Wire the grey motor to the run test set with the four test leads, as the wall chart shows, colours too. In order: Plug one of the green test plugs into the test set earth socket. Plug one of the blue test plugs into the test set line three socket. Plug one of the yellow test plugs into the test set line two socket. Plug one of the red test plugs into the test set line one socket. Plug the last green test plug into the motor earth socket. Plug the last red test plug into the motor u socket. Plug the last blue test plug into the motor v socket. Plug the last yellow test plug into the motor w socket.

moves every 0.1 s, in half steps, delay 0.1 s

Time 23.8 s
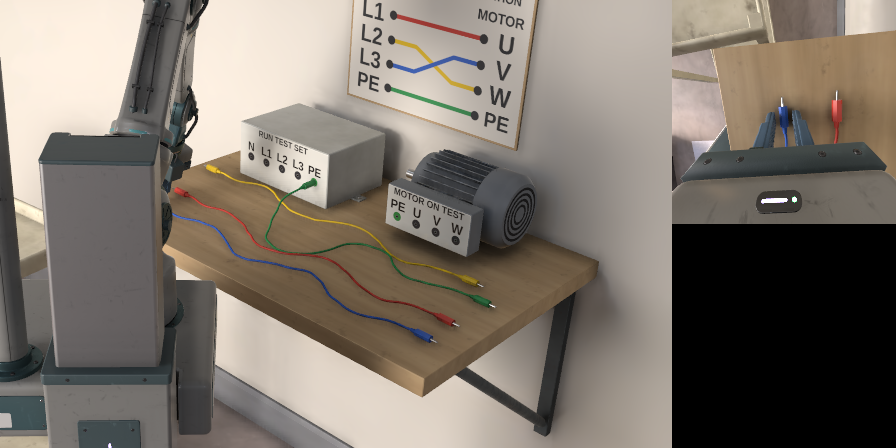C526 R418716705480596518567500574024e438589642

R500504500498500499476
hold
hold
hold
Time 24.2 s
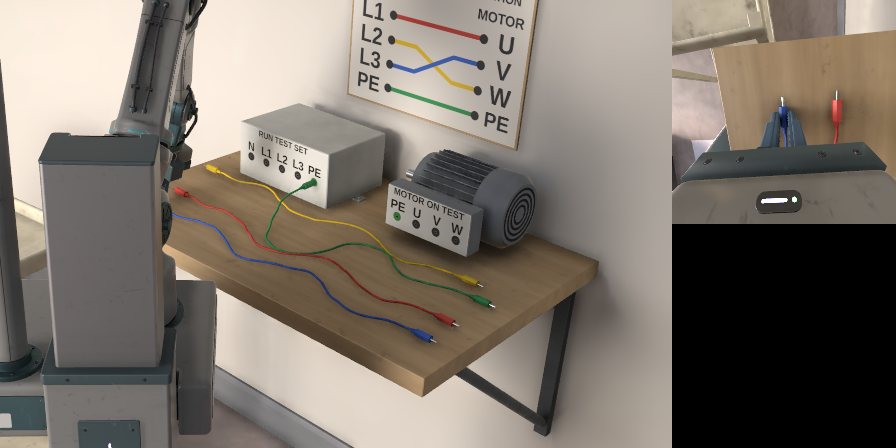C526 R418716705481597517567500574011e437589642

R500496500
R503480499499502502500
R510464498502510501500
R521454500502520501500
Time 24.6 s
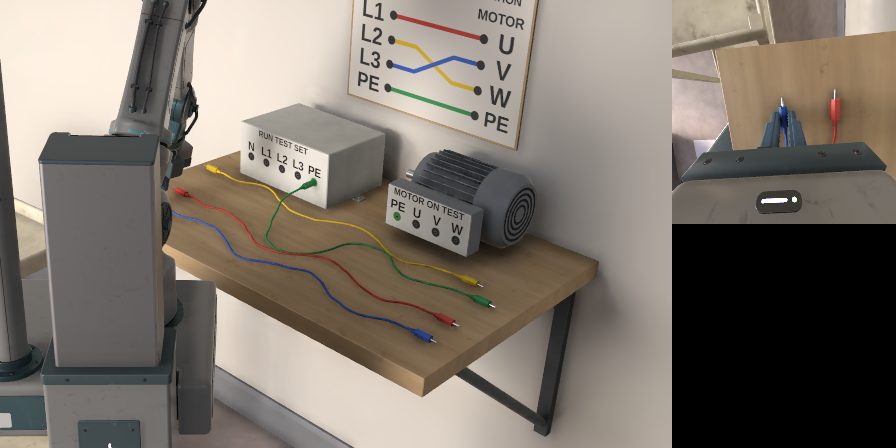C526 R419712705481596518569500572011e437587639

R529454502500528500500
R539460503498532499500
R546466502500534500500
R551472502500536500500
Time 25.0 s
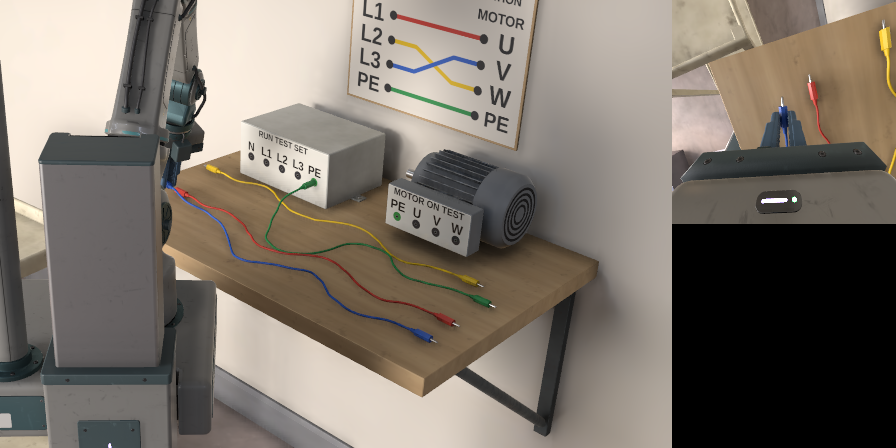C526 R428702706486596522586501551011e435582632

R553476503500536500500
R553480503500536500500
R555484502500536500500
R557488503501536498500
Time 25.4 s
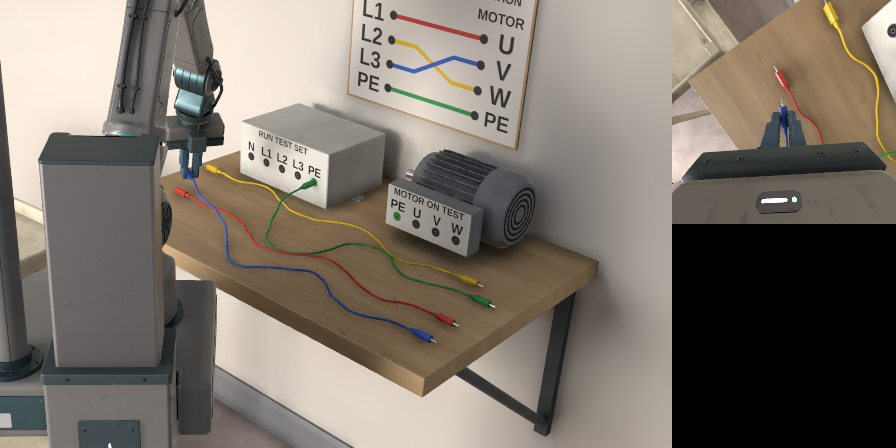C526 R439699706491596525596501529011e435580628

R558492506501536498500
R558494506500536500500
R558496506500536500500
R558498506500536500500
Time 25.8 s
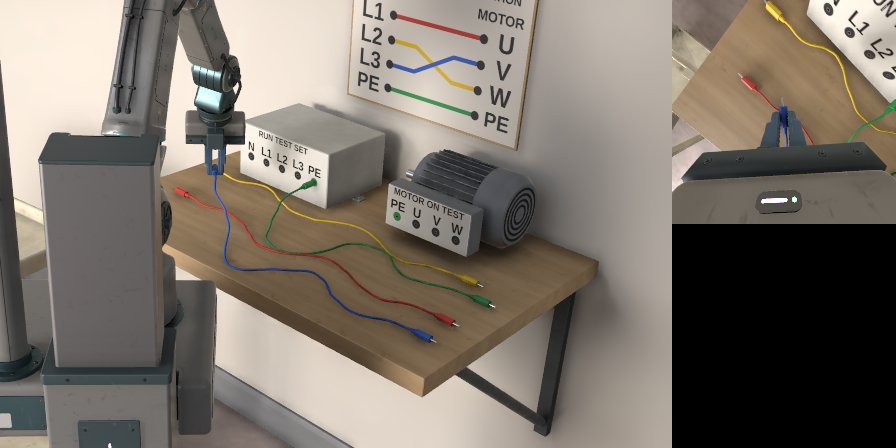C526 R451697707499596527600501502011e435580629

R558500506500536500500
R557502508500536500500
R556506509500536500500
R555510511501536498500
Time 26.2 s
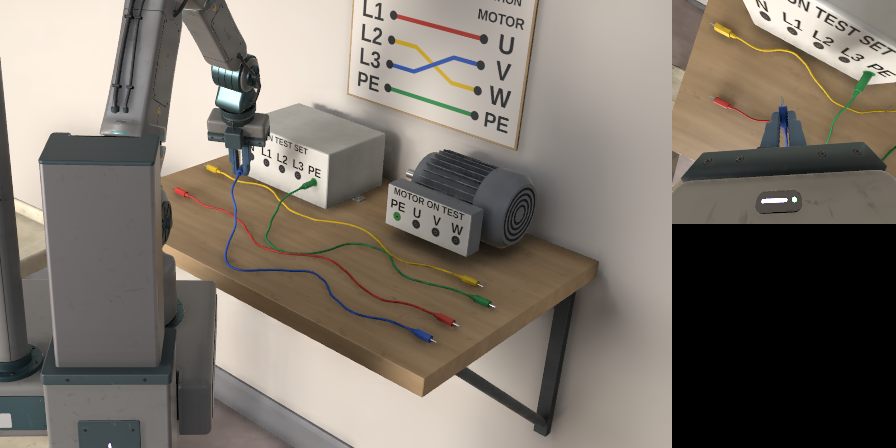C526 R465698709507596526596501472011e435582632

R555512511501536498500
R554514513500536500500
R550518517500536500500
R546524520500536500500
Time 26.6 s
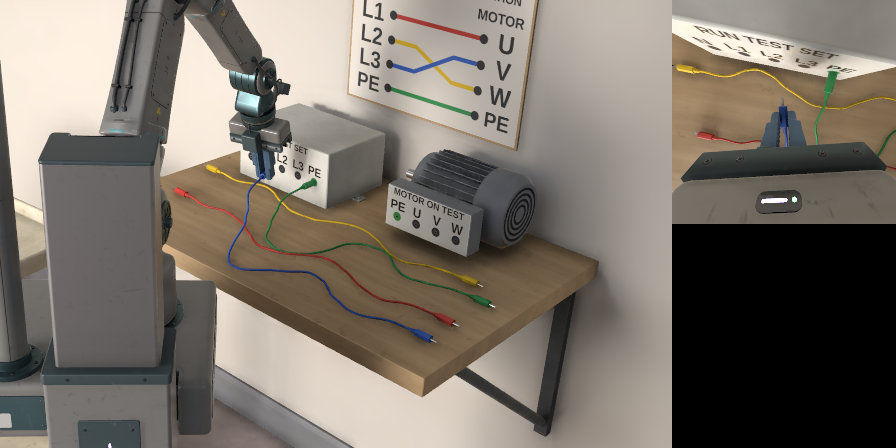C526 R475701711513596523587500450011e435587639

R537524520501532498500
R526520516501528498500
R515512510500520500500
R507506504
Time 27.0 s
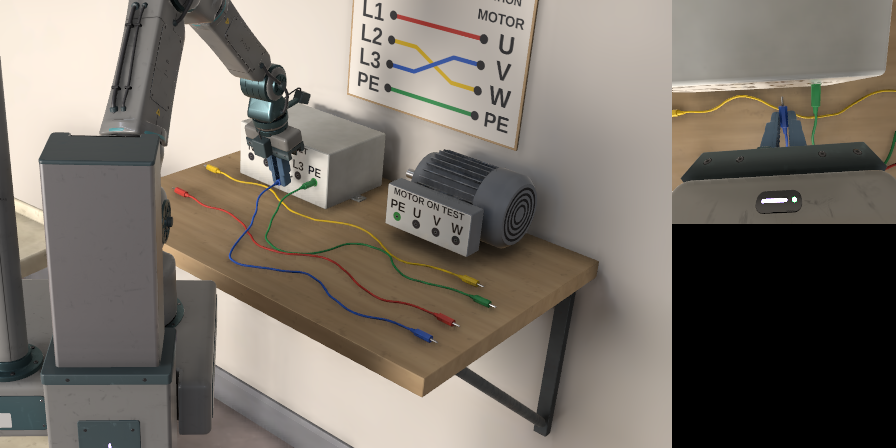C526 R482705715518596520574500433011e433592646

hold
hold
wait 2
R501498503
R502498505
